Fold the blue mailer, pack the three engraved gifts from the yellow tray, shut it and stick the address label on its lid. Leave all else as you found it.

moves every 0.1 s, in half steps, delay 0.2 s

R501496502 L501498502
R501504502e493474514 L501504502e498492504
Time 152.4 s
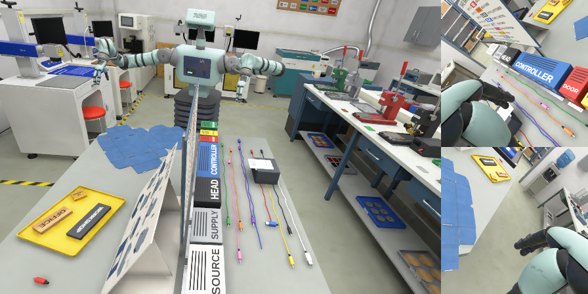C530 R336605585500600500483500401080t513490603i518589604m503590605e336596672 L533598553500600500517500599081t513510603i518411604m503410605e595569620

R501520502e484442534 L501520502e500486507
R499534503e485438536 L501534502e500496507
R499536503e493454526 L501538502e499508506
R501530502e498470516 L501532502e498512504
R503516501e501478509 L501516502e499506506
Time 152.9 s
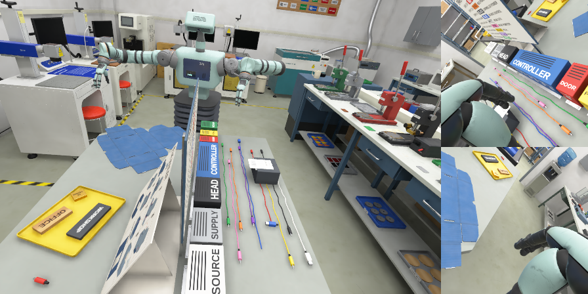C530 R336612585500600501483501401080t513490603i518589604m503590605e334587678 L533604553500600500517500599081t513510603i518411604m503410605e595567622

R502502503e502486506 L501500504
Re501490502
hold
hold
hold
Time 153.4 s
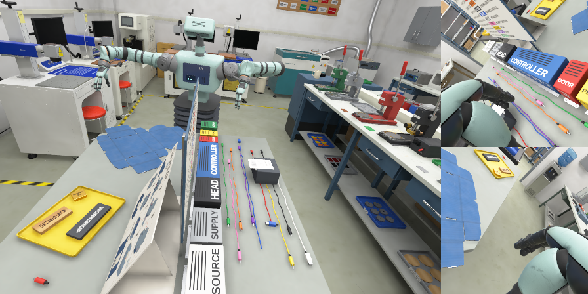C530 R336615585500600500483500401080t513490603i518589604m503590605e334581681 L533607553500600500517500599081t513510603i518411604m503410605e595568623

L463508503497512502500
L426516508491524504500
L413520509489526505500
L411520511489526505500
L411520511489528505500
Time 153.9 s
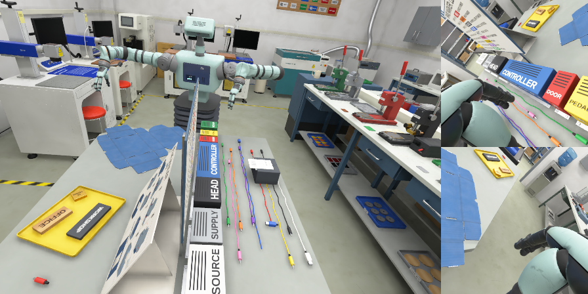C530 R336615585500600500483500401080t513490603i518589604m503590605e334581681 L522610554498600496528504596081t513510603i518411604m503410605e594573618

L411518511490528507500
L414518511490526507500
R501496502 L414520511490526507500
L413520509489528505500
L420518509491526504500
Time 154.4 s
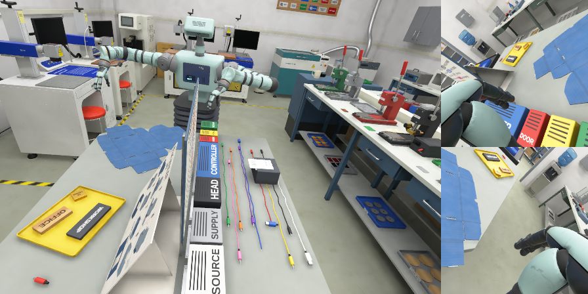C530 R336615585500600500483500401080t513490603i518589604m503590605e334581681 L497616556492599488551515585081t513510603i518411604m503410605e585589602

L452510507495516503500
L486500504
hold
L504498502
R504498502
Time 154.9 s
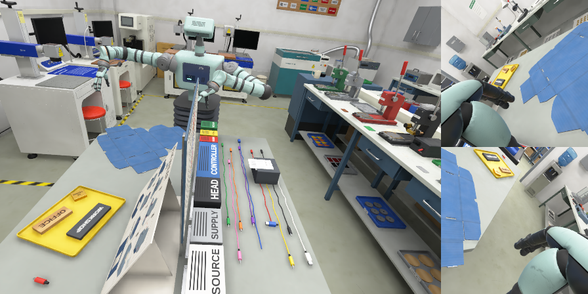C530 R336615585500600500483500401080t513490603i518589604m503590605e334581681 L483619558487598484562520575081t513510603i518411604m503410605e575598593

R511506502500498500500
R534522501501492497500e496534493
R572542496500484493500e497568485
R617554488499474491500e502592463
R664552480495464492500e510606438
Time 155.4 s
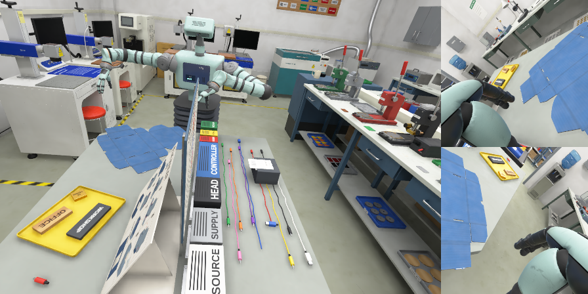C530 R342619585502600501488501401080t513490603i518589604m503590605e334584680 L483620558487598484562520575081t513510603i518411604m503410605e575598593

R704532476488454493500e523612411
R725504481482446495500e537604389
R722478495477446498500e549582382
R692466512476450499500e553558391
R643464521479460497500e544536418
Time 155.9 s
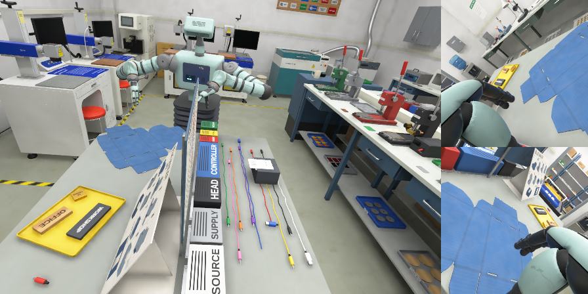C530 R398627578507599491532489406080t513490603i518589604m503590605e341615654 L483620557487598484562520576081t513510603i518411604m503410605e575598593

R583474520486476497500e529520452
R531486511
hold
R499498503
hold
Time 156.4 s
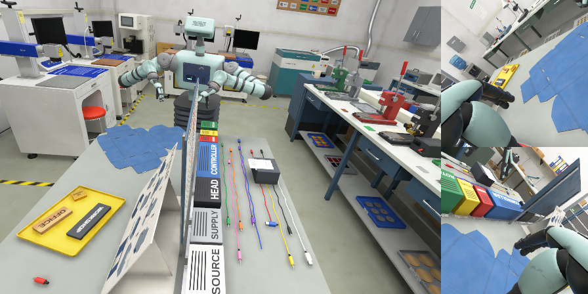C530 R419622581510598482549480416080t513490603i518589604m503590605e347619642 L483620558487598484562521576081t513510603i518411604m503410605e575598593

hold
B500497502
B500493504
R497498502 B500488507
B500483511
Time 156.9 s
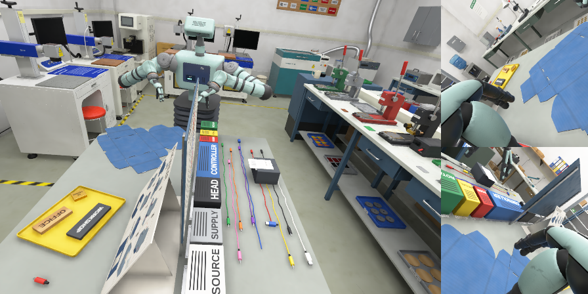C530 R419622581510598482550480416080t513490603i518589604m503590605e347620642 L484620558487598484562521576081t513510603i518411604m503410605e575598593

B499478514
B499474517
B500469520
B500464523
B500460525
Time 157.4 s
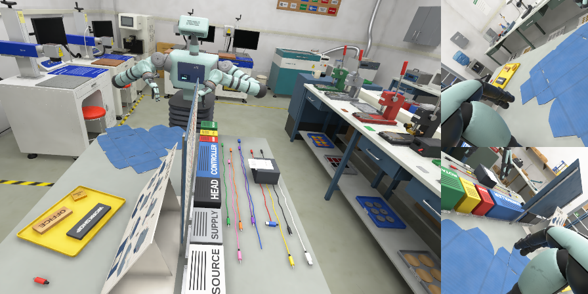C530 R412622580511598483554479418080t513490603i518589604m503590605e338620638 L478620561488598483558521579081t513510603i518411604m503410605e568598600

B500456528
B500452531
B500449533
B500445535
B500441537
